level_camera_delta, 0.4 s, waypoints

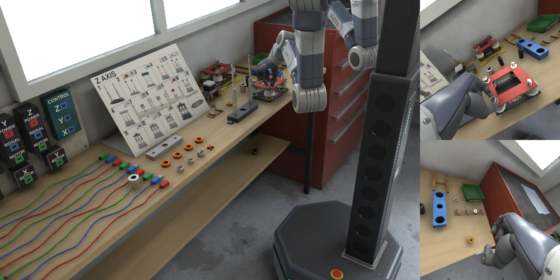R 414 545 1693, -1 100 -2, -17 2 99, 18, tips 17 24 106, 17 70 107, 7 44 74, -10 40 66, -21 39 59. L 195 612 1444, 12 98 13, 76 -1 -65, 5, tips 16 -33 125, 16 -61 125, 7 -44 66, -10 -42 59, -22 -40 53. Base. Camera 698, -4 51 86, 100 8 0

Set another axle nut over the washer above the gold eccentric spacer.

R503492509503500500501t500500500i500500500m500500500r500501499l500500500 L500500500500500500495t501497499i501505499m500500500r500500500l500499499 B500500500
